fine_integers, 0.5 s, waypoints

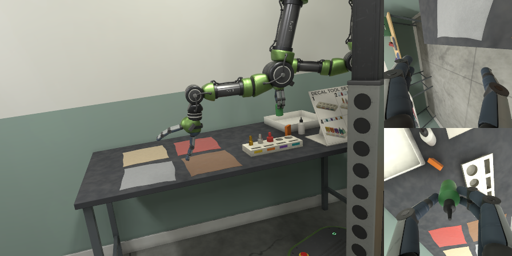R 414 -32 999, 1 0 -100, -82 57 -1, 32, tips 0 -25 145, 12 24 146, -12 26 147. L 337 696 971, 34 62 -70, -33 -62 -71, 126, tips 0 75 145, 12 -74 147, -12 -74 147. Base. Camera -679 1208 1331, 83 -50 -25, -54 -84 -12
41436,-3250,99876,-14598,27779,-107,3231,0,-2453,14534,1151,2420,14617,-1152,2555,14669,33709,69586,97055,-22949,5788,-2488,12610,0,7518,14543,1151,-7409,14653,-1152,-7409,14653,0,0,0

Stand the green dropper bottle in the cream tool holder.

32706,580,94916,-17912,25794,5,1835,0,-1417,14286,1151,1667,14420,-1151,1691,14445,33712,69519,97096,-22987,5819,-2438,12610,0,7519,14543,1151,-7410,14652,-1152,-7410,14652,-13,18,-3
